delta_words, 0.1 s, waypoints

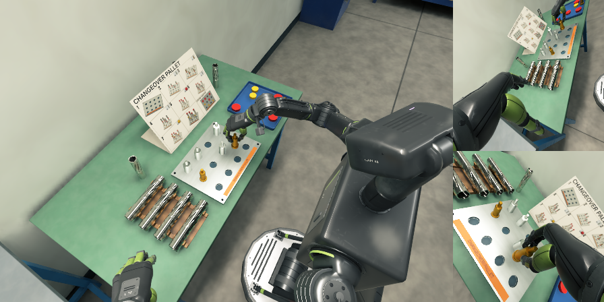R 34 836 619, 0 100 1, -100 0 9, 16, tips 15 32 124, 24 62 125, 5 64 125, -10 43 56, -22 42 51. L -170 640 60, 0 100 1, 25 1 -97, 96, tips 15 12 123, 21 -106 124, 4 -106 125, -13 -107 122, -28 -104 102. Base. Camera 977, 0 83 56, 100 0 0

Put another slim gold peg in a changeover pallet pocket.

R left 15 down 2 near 51 ccw 1 close 14t503525490i498489496m500488495r500500500l500500500 L right 0 tipaway 0 B500500500
